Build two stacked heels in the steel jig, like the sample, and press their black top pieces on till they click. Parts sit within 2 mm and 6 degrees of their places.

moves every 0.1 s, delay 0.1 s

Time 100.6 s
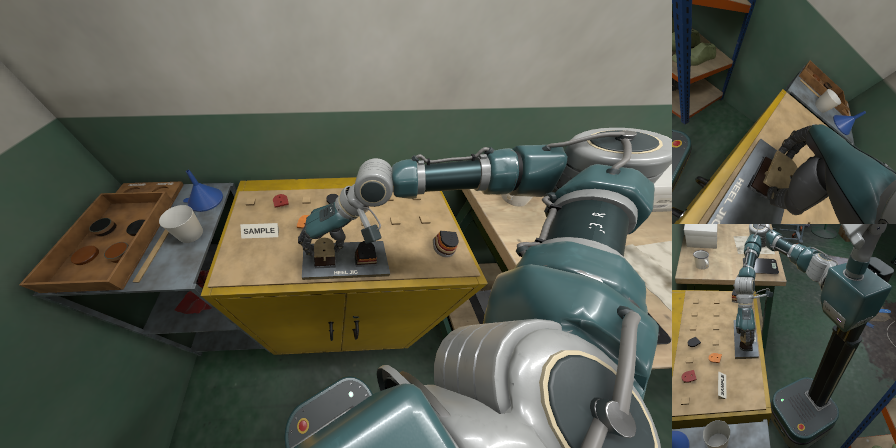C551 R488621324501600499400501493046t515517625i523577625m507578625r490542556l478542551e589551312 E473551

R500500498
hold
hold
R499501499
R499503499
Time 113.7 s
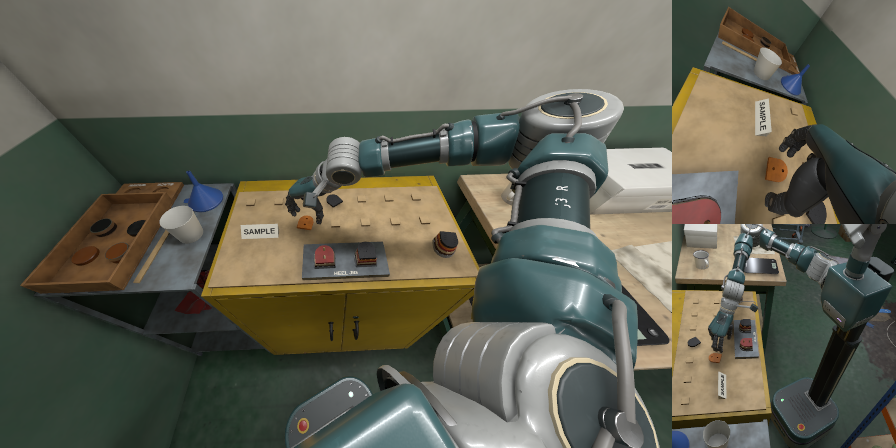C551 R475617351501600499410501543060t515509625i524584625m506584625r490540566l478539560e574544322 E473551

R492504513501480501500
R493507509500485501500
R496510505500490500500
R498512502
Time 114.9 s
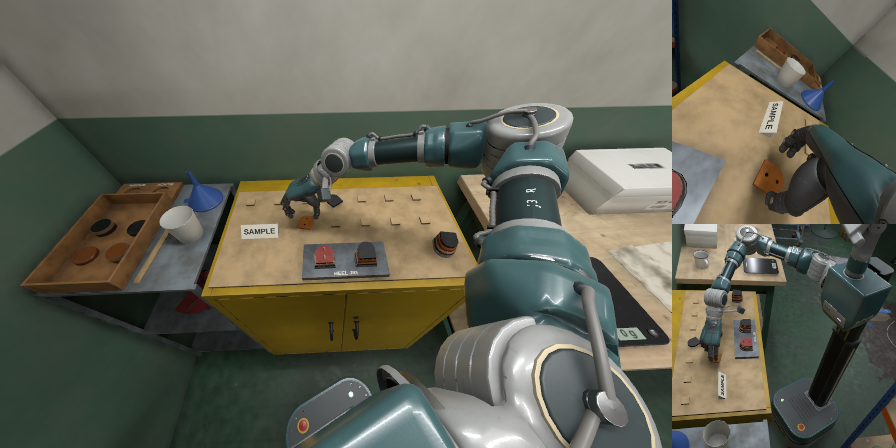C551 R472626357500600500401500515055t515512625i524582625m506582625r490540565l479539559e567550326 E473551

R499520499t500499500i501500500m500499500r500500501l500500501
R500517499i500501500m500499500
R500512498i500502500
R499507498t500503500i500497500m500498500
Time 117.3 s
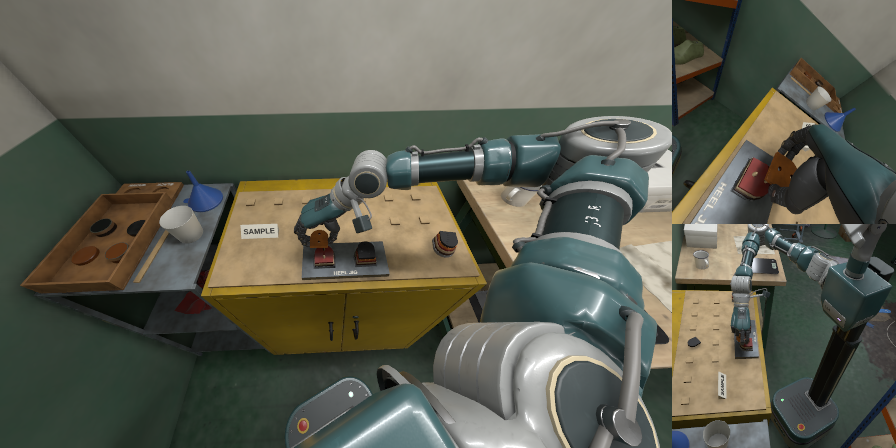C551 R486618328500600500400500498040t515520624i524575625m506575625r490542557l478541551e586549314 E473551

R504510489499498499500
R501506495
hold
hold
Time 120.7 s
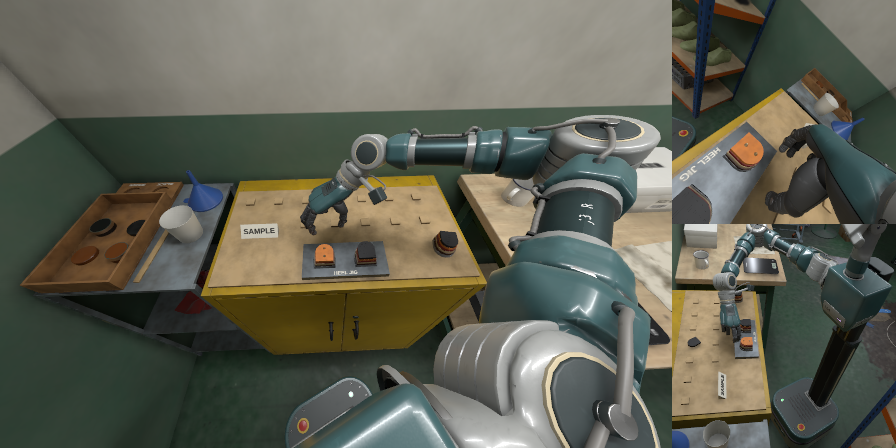C551 R490617342501600499403500474058t515510625i524583625m507583625r490540566l479539560e583549317 E473551

R504499551501482500500
R505499552501482500500e460503522
R505500549501484500500
R504501543501486500500
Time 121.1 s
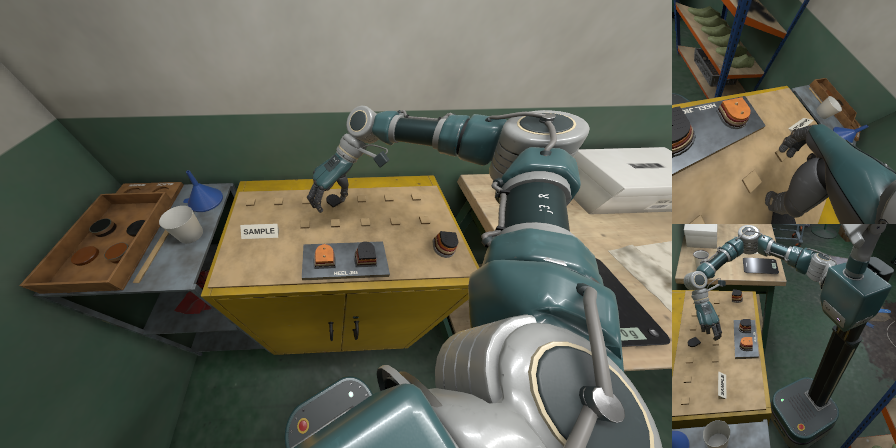C551 R492617367500600499414499448058t515510625i524583625m507583625r490540566l479539560e564552327 E473551

R504504533501489500500
R503506524501492499500
R502509515501495499500
R501511508501497500500
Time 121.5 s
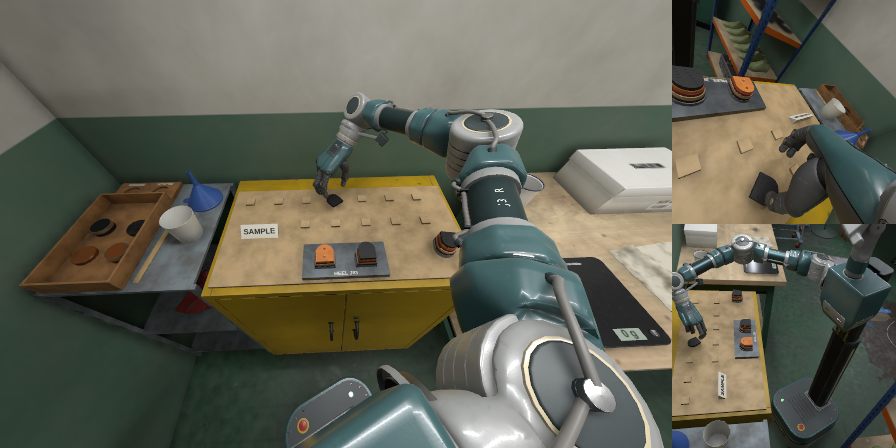C551 R494619379500600499422499437058t515510625i524583625m507583625r490540566l479539560e554555331 E473551

R501510503501498500500
hold
hold
hold
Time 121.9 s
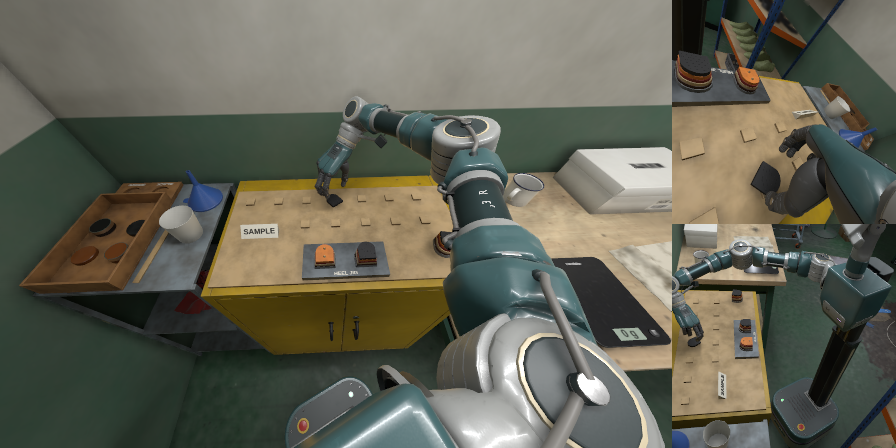C551 R494623382500600499424499435058t515510625i524583625m507583625r490540566l479539560e550557332 E473551

hold
R500505499t500503500i500499500m500499500
R500512499t500508500i500496500m500496500r500500498l500500499
R499518499t500502500i500499500m500499500r500500499l500499500
R499520499t500509499i500495500m500495500r500500498l500500498e491511501
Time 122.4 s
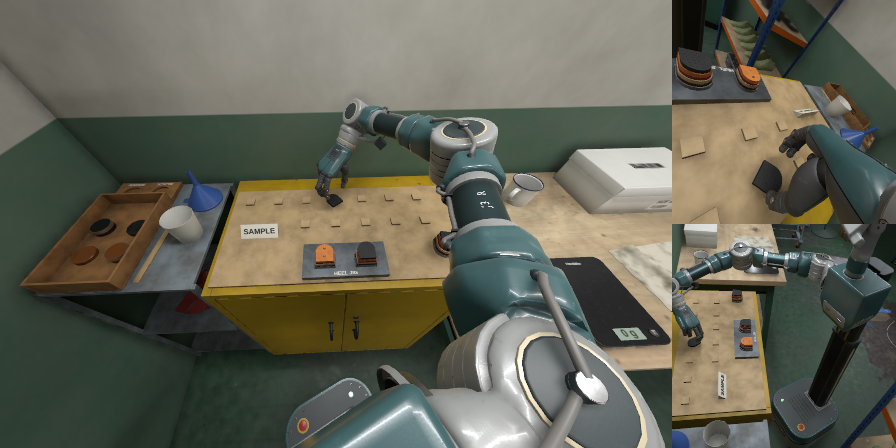C551 R494626382500600500424500435052t515514625i524581625m507581625r490540566l479539559e548560332 E473551

R500519498t500498500i500499500m500499500r500500501l500500501e491509502
R500516498
R500511498i500501500m500501500l500500501
R500507498t500503500i500497500m500497500
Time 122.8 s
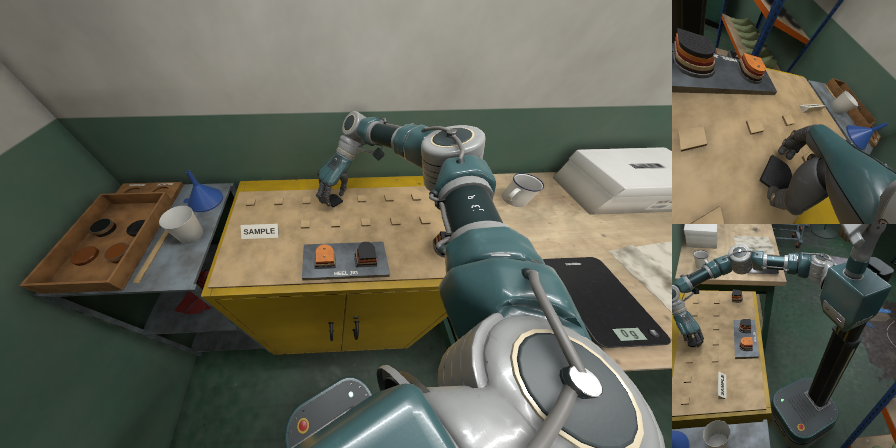C551 R494633382500600500424500435049t515515624i524579625m506580625r490540566l479539559e547562333 E473551

R500503498t500510500i500491500m500491500
R500502498t500512500i500488500m500488500
Rt500501500i500498500m500498500
Rt501511498i499497499m500498499r500500498l500500499
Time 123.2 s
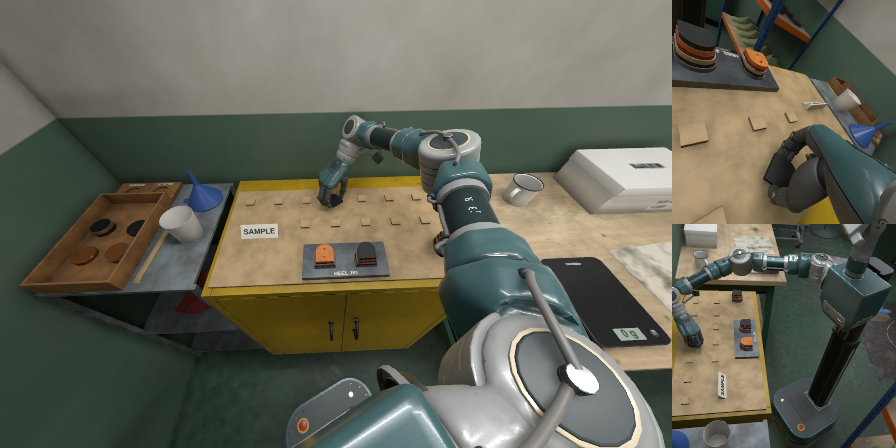C551 R494635382500600500424500435040t515519625i524574626m507574625r490540566l478539560e546563333 E473551

Rt502522494i499493498m499494497r500500497l501500497
Rt503529491i498488497m499489496
Rt502527492i499487497m499488496r500500497
Rt502527492i499483496m500485495r500500497l501500497
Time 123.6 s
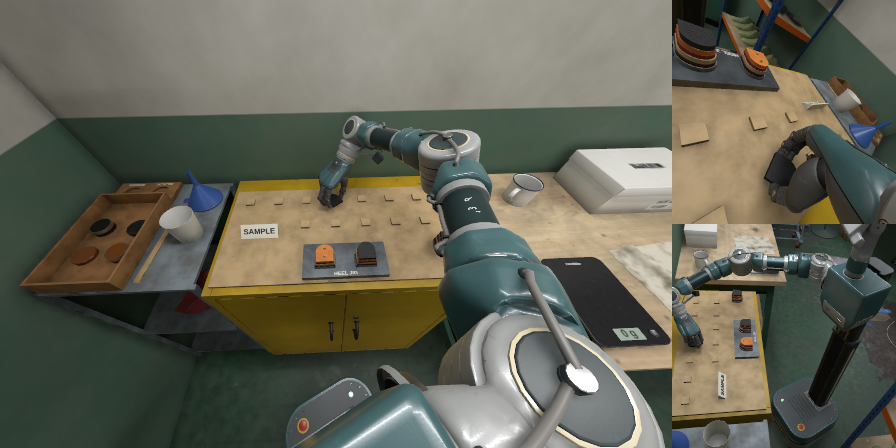C551 R494635382500600500424500435038t515522624i523575625m506575625r490540563l479539557e546563333 E473551

Rm500485496
R499499497r500500497
Ri498485497r500500497l500500498
hold
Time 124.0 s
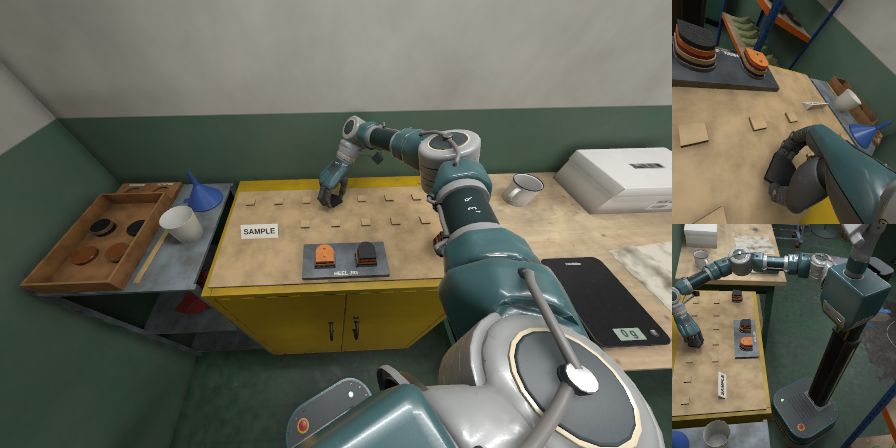C551 R494635382500600500424500435038t515521624i524574625m507574625r490540561l479539555e546563333 E473551

R500499498
Rt502528492r500501498l500501498
R500496498
R500490498
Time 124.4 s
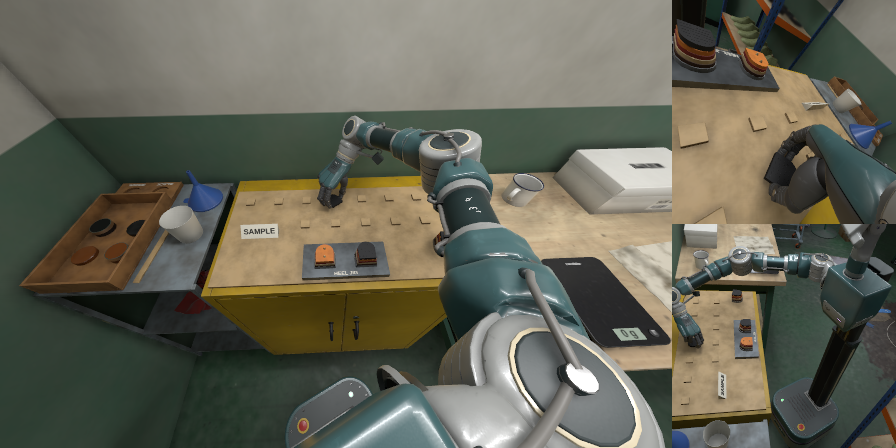C551 R494635382500600500424500435038t515521624i524574625m507574625r491540557l479540552e547563333 E473551

R500482498r499501499l500501499
R499477497
R498472493500502500500
R498469487500504500500t503528492r500502499l500501500e518481497
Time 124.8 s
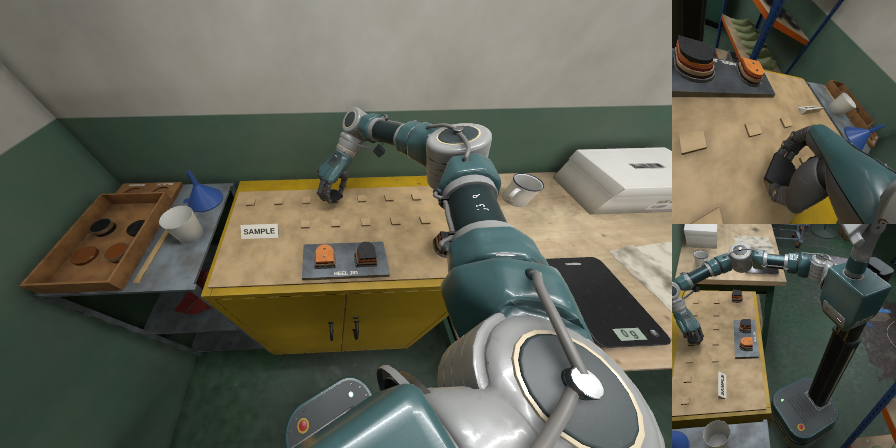C551 R494628382500600500424500435038t515521624i524574625m507574625r490541557l478541551e548560332 E473551

R498470478500507500500
R497477466500510500500
R496486455500514500500
R495493449500516500500
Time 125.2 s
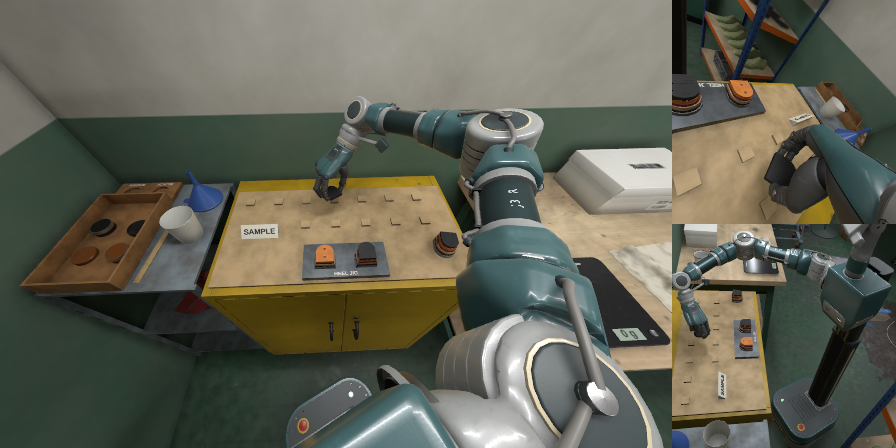C551 R493618372500600500417500444038t515521624i524574625m507574625r490543556l478542551e561553329 E473551

R493498446499517500500e539494479
R493500445499517500500e534493479
R493500444500517500500e531496479
R494499444500517501500e528498479
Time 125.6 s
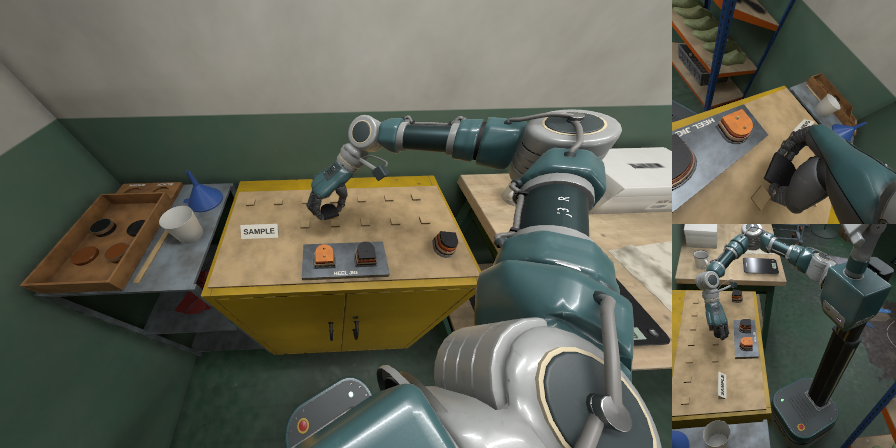C551 R491617347501600500405501469038t515521624i524574625m507574625r490543556l478542551e580549318 E473551

R494499447500516501500
R494501454499514500500
R495503463499511500500
R496506473499508500500
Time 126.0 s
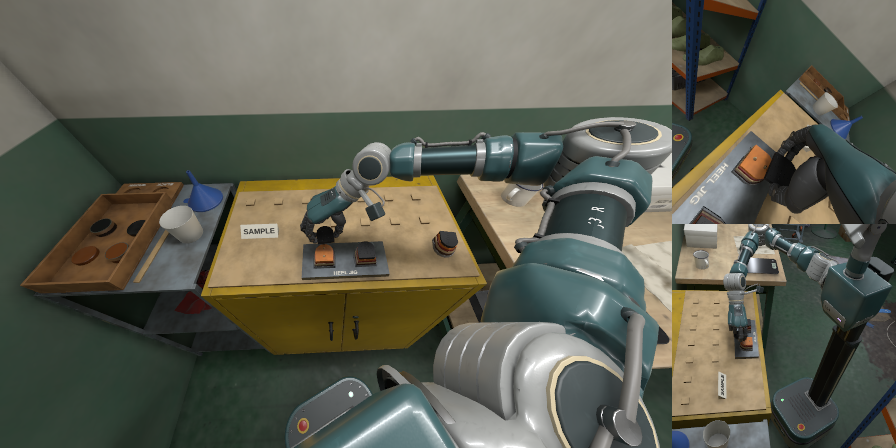C551 R489617331501600500401501487038t515521624i524574625m507574625r490543556l478542551e587549314 E473551

R498508481499506500500
R499510488
R499508493500501500500
R499504497
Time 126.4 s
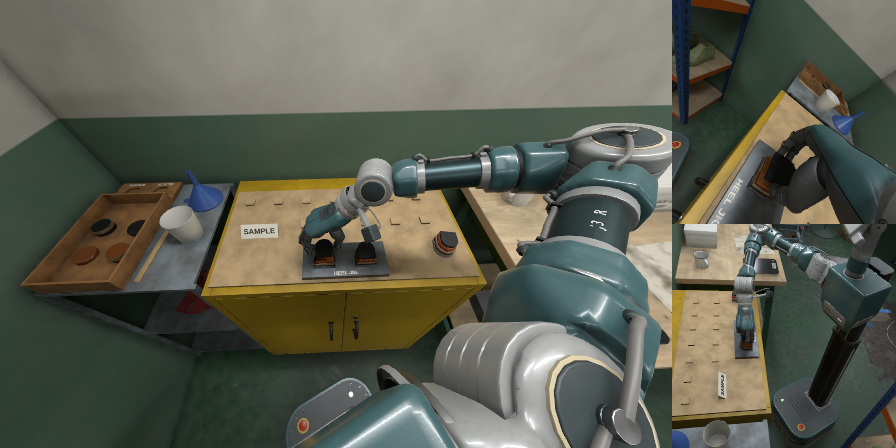C551 R488621324501600499400500494038t515521624i524574625m507574625r490543556l478542551e588550312 E473551

hold
hold
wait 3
R500500500
hold
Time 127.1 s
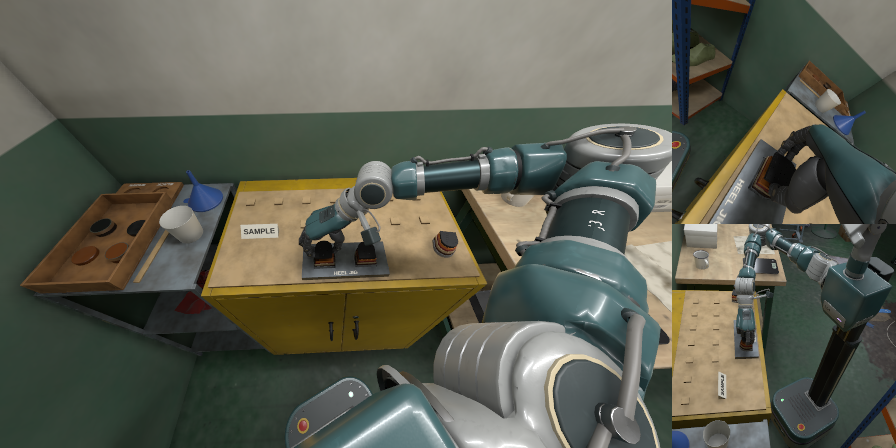C551 R488621324500600499400500494038t515521624i524574625m507574625r490543556l478542551e588550312 E473551

hold
hold
R499501498
R499502498500501500500
R499503499
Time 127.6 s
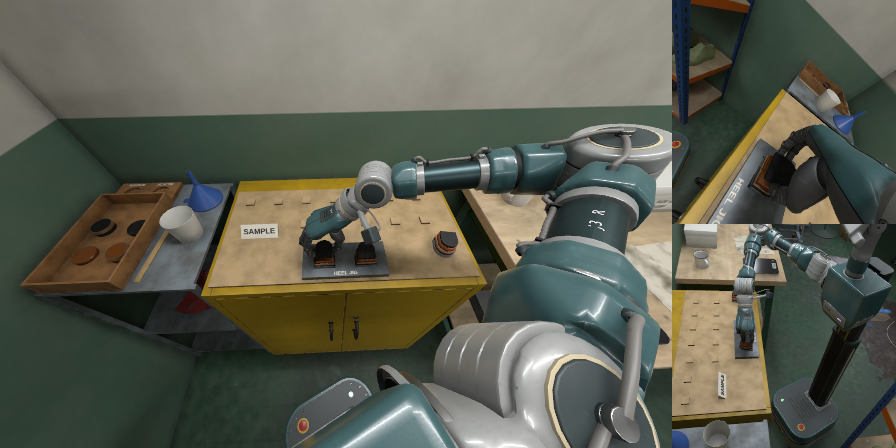C551 R488621324500600499400500494038t515521624i524574625m507574625r490543556l478542551e588550312 E473551

R499503499
R500503498
R500503498
R499503498
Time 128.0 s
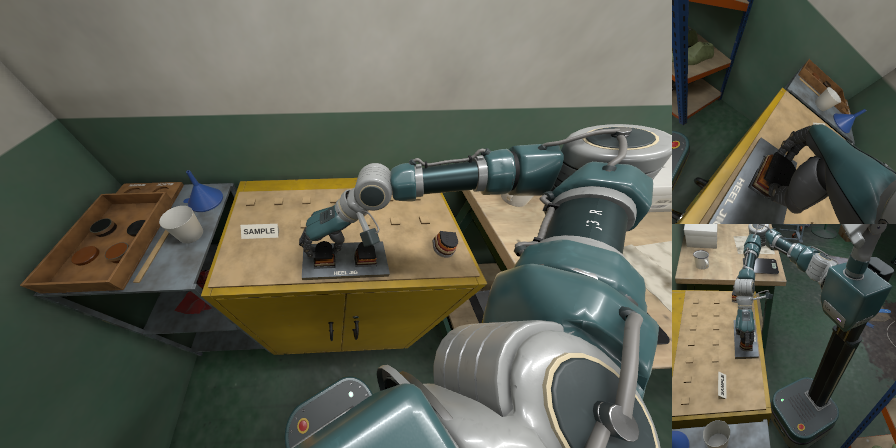C551 R488623324500600499400500495038t515521624i524574625m507574625r490543556l478542551e588550312 E473551

R499503499
hold
hold
hold
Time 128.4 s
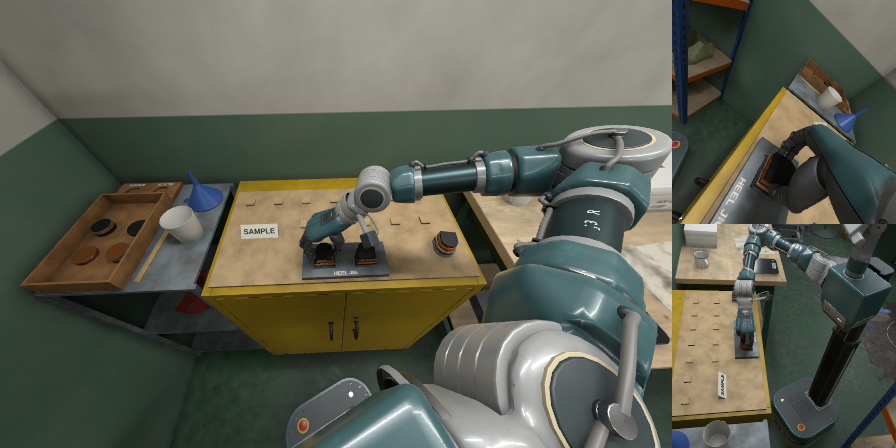C551 R488624324500600499400500495038t515521624i524574625m507574625r490543556l478542551e588551313 E473551

Rt501514497i499492499m500493498
Rt500499500i500499500m500499500
Ri500501500m500501500
Rt500499500i500502500m500502500
Rt500499500i500502500m500502500
Rt500498500i500503500m500503500
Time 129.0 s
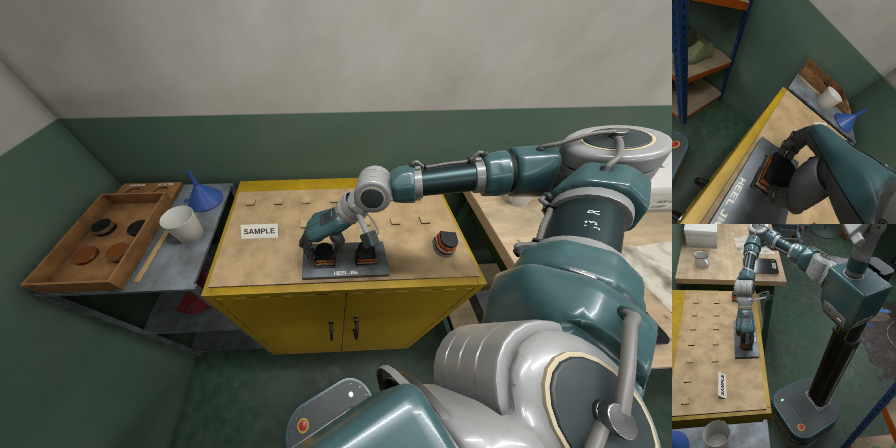C551 R488624324500600499400500495043t515518624i524576626m507576625r490543556l478542551e588551313 E473551

Rt500493500i500505500m500505500r500499504l501498502
Rt500495500i500504500l501498503
Rt500497500i500502500m500501500r500498507l501498506
Rl500499505
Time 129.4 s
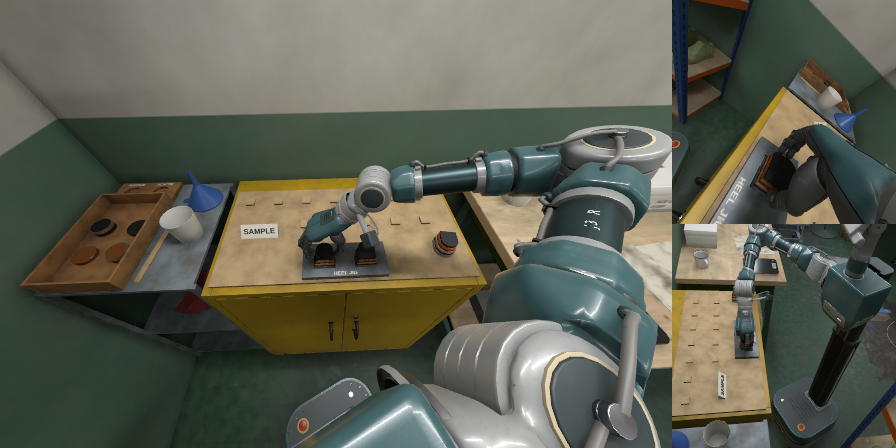C551 R488624324500600499400500495052t515513624i524580626m507581625r490541560l479540554e588551313 E473551

R499497498r500500504l500499503
R499493498r500500502l500500502
R499490500t500506500i500494500m500495500r500499503l500500502
R499490504t500512500i500489500m500489500
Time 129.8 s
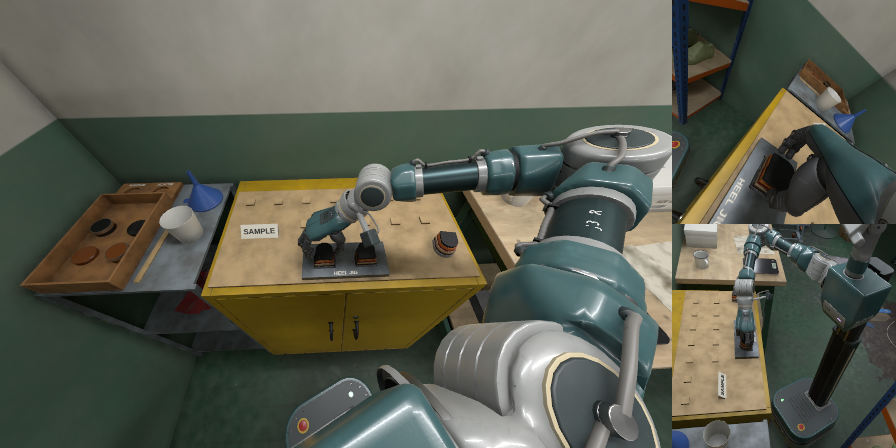C551 R488622324500600499400500495052t515513624i524580626m507580625r490541564l478539558e588551312 E473551

R499492505t500512500i500488500m500488500
R499495503t500511500i500487500m500488500
Rt500508500i500494500m500495500
Rt500503500i500495500m500495500
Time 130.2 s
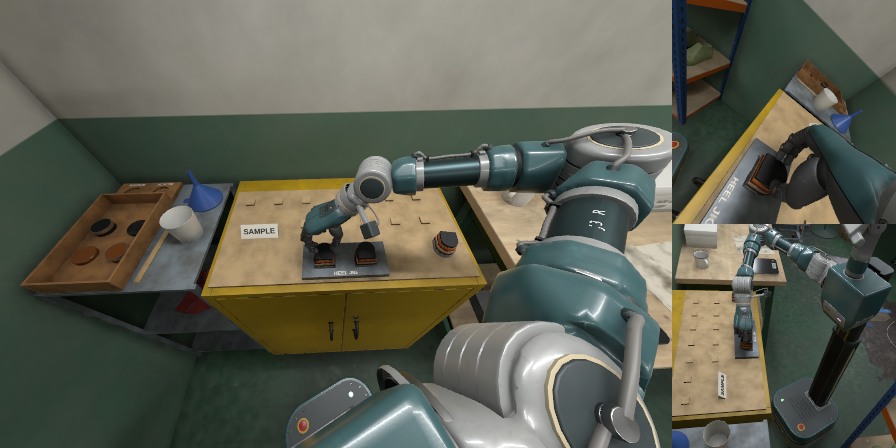C551 R488620326500600499400500495022t515528625i524565626m507565625r490540566l478539559e588550312 E473551

R500501498t500499500m499499500
R500502498t500506498i499495499m499495499r500501499
R499503498t500502500i500499500m500499500r500501500
R499504499t500505499i499498499m500497499
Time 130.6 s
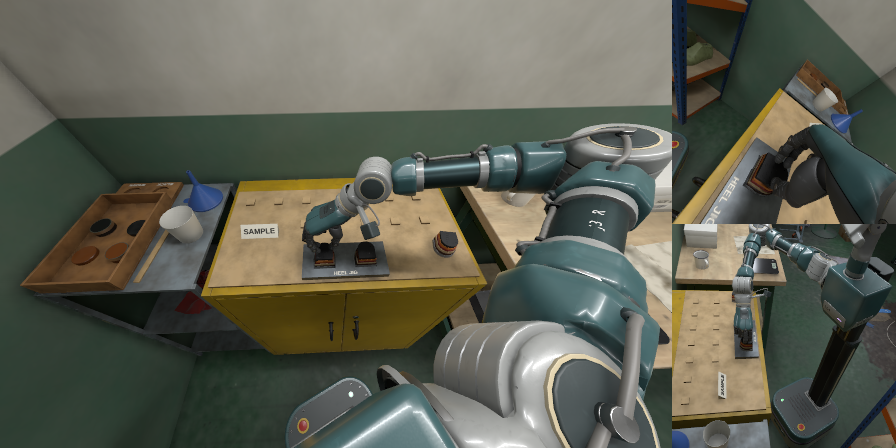C551 R488620326500600499400500495015t515532624i524561625m506562625r490540566l478539559e588550312 E473551

R499505499t500499500i500502500m500501500e499497501
R500506498t500499500e498497501
R500507498t500499501e498499501
R500509498t500499501m500501501e500505500
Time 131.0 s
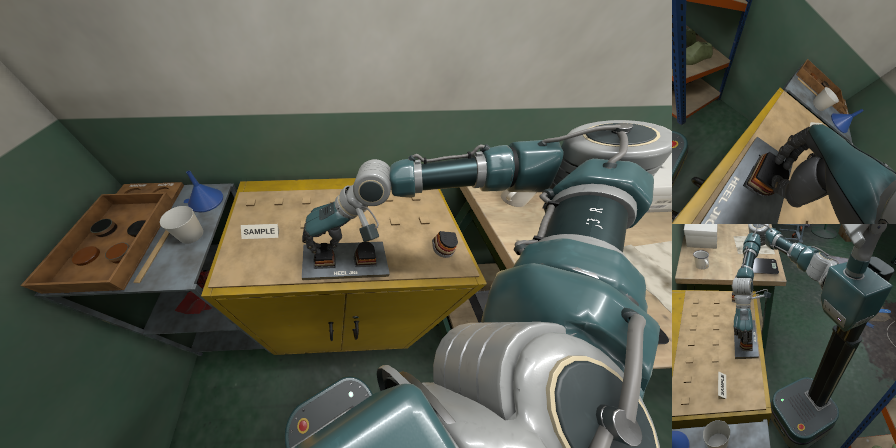C551 R488622326500600499400500495015t515531624i523561625m506562625r490541566l478539559e587549313 E473551

R500511498500500499500t500501500i500501500m500500501e499505501
R500514499t501507499i500498500m500497500r500500498l501500498
R500515499t501509498i500497500m500496499r500500497
Rm500497499l501501497
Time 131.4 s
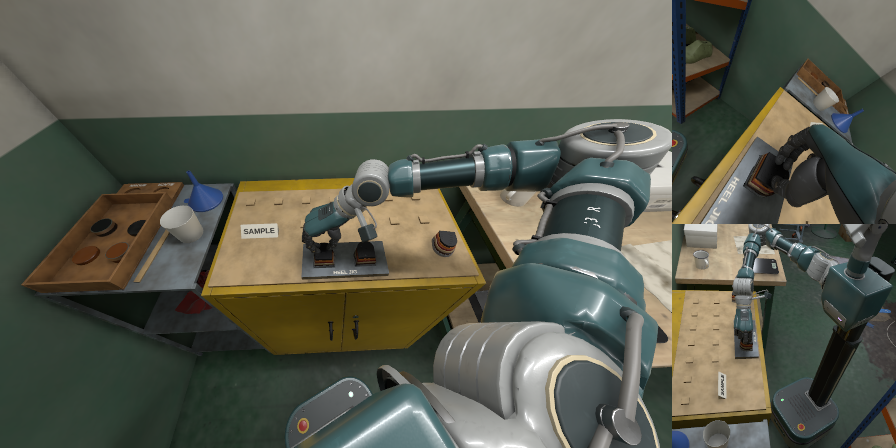C551 R487622327501600500400501495014t515531624i523560625m506559624r490541564l479539558e586549315 E473551

Rt501508498m500499499r500500497
Rt500506499i500499500m500502500r500500497l500500498
Rt500505499i500501500l500500498
R501511499t500503499m500503501r500501498
R501505499t500503500
R501496498r499500500l500500501
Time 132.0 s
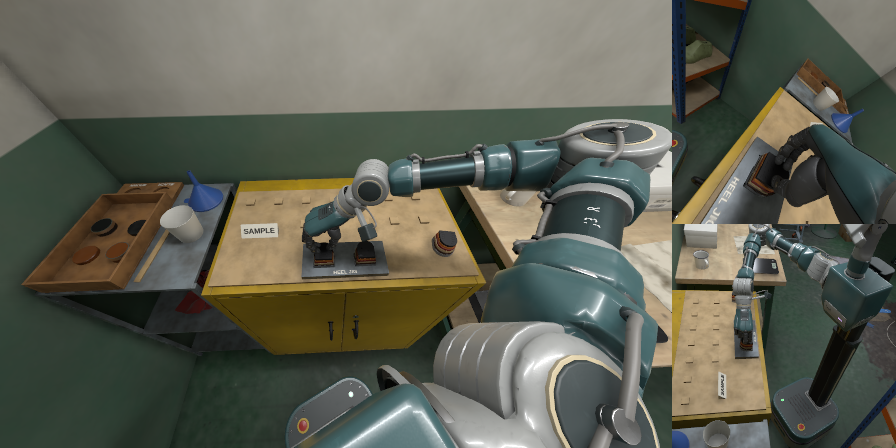C551 R487622327501600500400501495014t515532624i523561624m506560624r490541561l479540555e586549314 E473551

R502485498t500506499i500498500m500498500
R514462495t500501500i500502501m500502501r500500501
R535436491t499481503i501519504m501519503r500500502l500500502
R543429488t499459502i500535502m500535503r500501503l501499503
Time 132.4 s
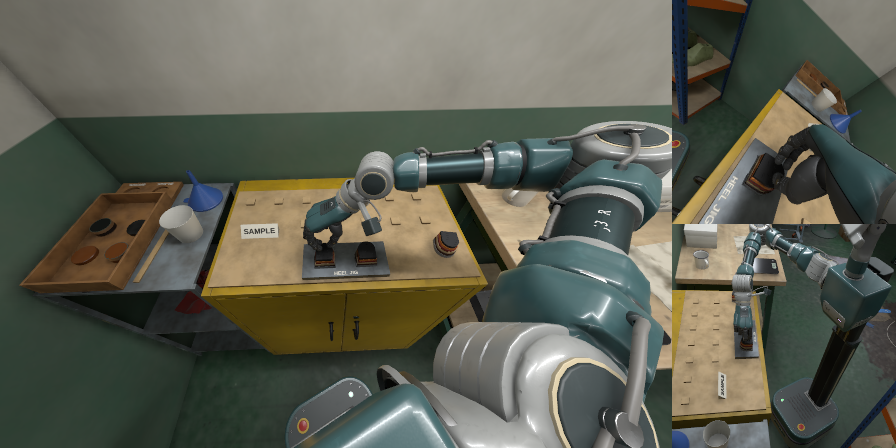C551 R492611325501600499400501495011t515535624i524562625m506561625r490541561l478540555e596550304 E473551

R532444490t500456499i500537499m500537501r500501503
R515467495i499528496m500529498r500500502l501499502
R503486499r500500502l500500502
R499496499m500507498r500499501
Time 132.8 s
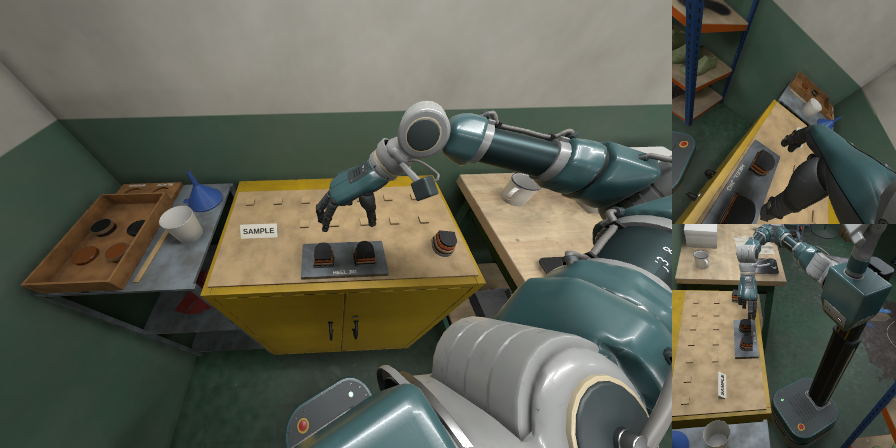C551 R503592323500600500400500495096t515491624i524603625m506602627r490541564l479539559e601552297 E473551

Rr500499501
Rt500499500r500499501
hold
hold
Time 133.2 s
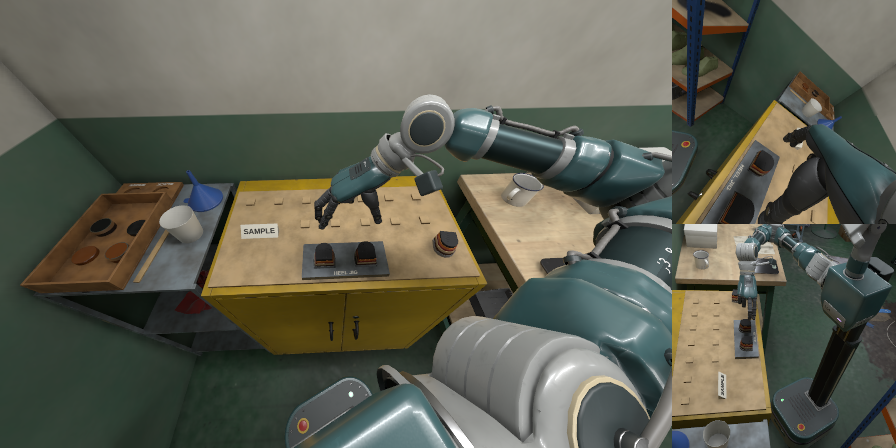C551 R503591323501600499400501495096t515488623i523606624m506606625r490540566l479539560e601552297 E473551

hold
hold
hold
hold
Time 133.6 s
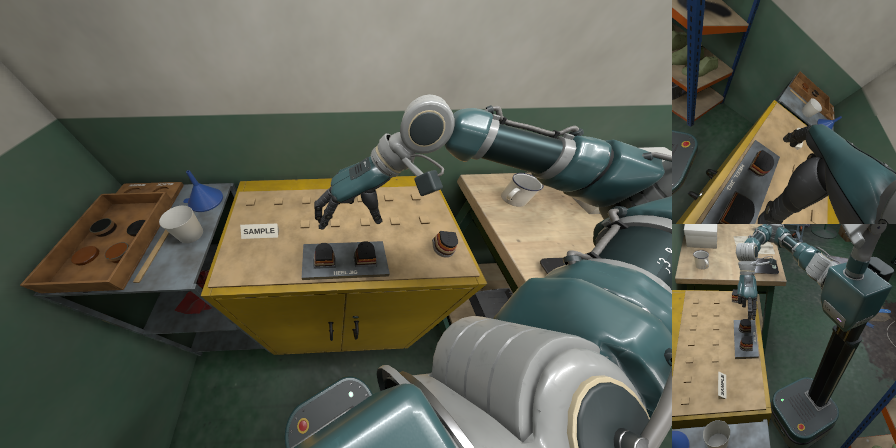C551 R503591323501600499400501495096t515488623i523606624m506606625r490540566l479539560e601552297 E473551

hold
hold
hold
hold
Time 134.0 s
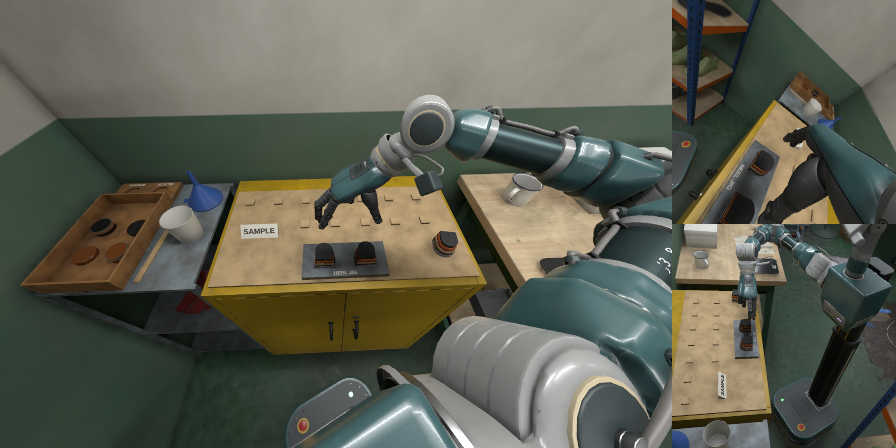C551 R503591323501600499400501495096t515488623i523606624m506606625r490540566l479539560e601552297 E473551

done
